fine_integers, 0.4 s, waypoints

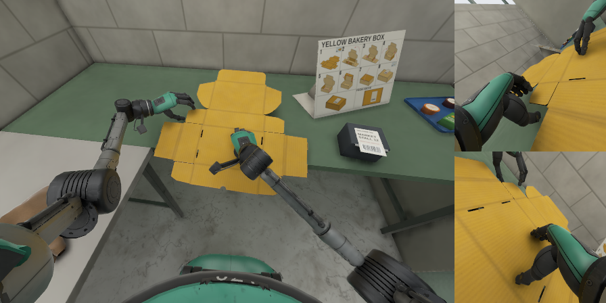R 507 -4 22, 35 -1 -94, 90 29 33, 96, tips 15 -10 123, 21 106 124, 3 109 126, -13 107 122, -28 104 102. L 662 214 62, 41 -52 -75, -33 68 -65, 51, tips 15 -14 124, 21 -80 125, 4 -81 125, -12 -81 122, -27 -83 109. Base. Head 4 46. Camera 124 5 504, 61 5 -79, 7 -100 -1
50731,-406,2162,16946,22701,2951,9600,1453,-1032,12261,2110,10569,12422,338,10858,12558,-1254,10675,12161,-2816,10440,10220,66191,21398,6240,-6747,26109,-9280,5135,1512,-1388,12415,2084,-7988,12525,396,-8058,12528,-1243,-8110,12173,-2739,-8254,10935,0,0,0,706,8020

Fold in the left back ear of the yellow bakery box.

50853,-393,1233,16960,22639,3034,9600,2140,-873,12295,2113,10562,12425,437,10626,12530,-1256,10666,12164,-2816,10434,10224,66270,18070,3492,-6511,26036,-9430,5220,1522,-1309,12417,2080,-8020,12526,392,-8045,12532,-1246,-8070,12170,-2741,-8258,10933,-5,-1,1,688,8019
